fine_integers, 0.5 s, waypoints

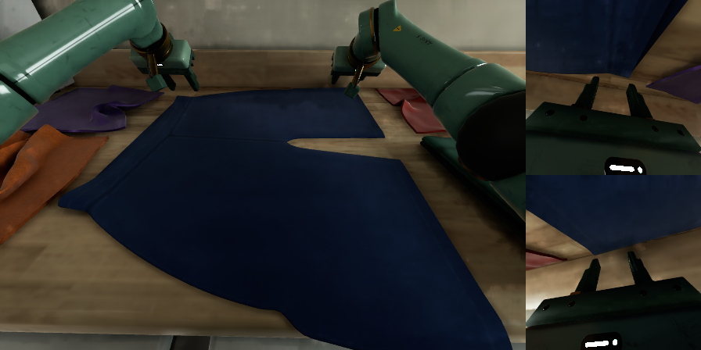R 909 -227 944, 77 -8 -63, 11 99 0, 50. L 835 198 952, 64 -6 -77, 10 100 0, 50. Base. Head 0 40. Camera 277 0 1130, 76 0 -64, 0 -100 0
90890,-22718,94376,1164,22551,-617,4965,83467,19789,95212,1155,24471,-453,5001,0,0,0,15,6995

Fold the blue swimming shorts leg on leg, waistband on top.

91170,-22668,92848,1165,22554,-613,4965,83456,19270,93903,1259,24472,-494,5001,10,-12,-5,15,6987
